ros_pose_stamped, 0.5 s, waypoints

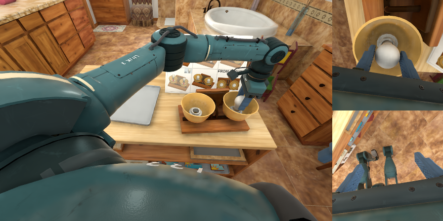R 340 -181 284, 0 0 -100, 0 -100 0, 110. L 578 40 129, 1 0 -100, 90 44 0, 51. Base. Head 38 49. Camera 91 48 513, 52 40 -75, 61 -79 0
right_pose: {position: {x: 0.3399, y: -0.1805, z: 0.2836}, orientation: {x: -1.000, y: 0.000, z: 0.000, w: 0.000}}
right_gripper: {position: 0.1100}
left_pose: {position: {x: 0.5779, y: 0.0397, z: 0.1286}, orientation: {x: 0.527, y: 0.850, z: 0.000, w: 0.004}}
left_gripper: {position: 0.0512}
base: {forward: 0.0000, left: 0.0000, turn_left: 0.000}
head: {pan: 0.656, tilt: 0.854}

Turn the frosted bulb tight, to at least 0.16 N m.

right_pose: {position: {x: 0.3399, y: -0.1804, z: 0.2835}, orientation: {x: -1.000, y: 0.000, z: 0.000, w: 0.000}}
left_pose: {position: {x: 0.5775, y: 0.0395, z: 0.1286}, orientation: {x: 0.763, y: 0.647, z: 0.003, w: 0.005}}
left_gripper: {position: 0.0411}
base: {forward: -0.0001, left: 0.0001, turn_left: 0.000}
